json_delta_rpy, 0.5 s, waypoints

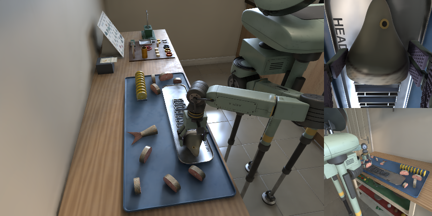R 512 186 40, 1 0 -100, 100 0 1, 91. Base. Camera 708 758 700, -9 -77 -63, -99 14 -2

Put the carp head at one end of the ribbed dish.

{"arm": {"position": {"x": -0.1, "y": 0.1, "z": -10.1}, "grip": 0.69}}
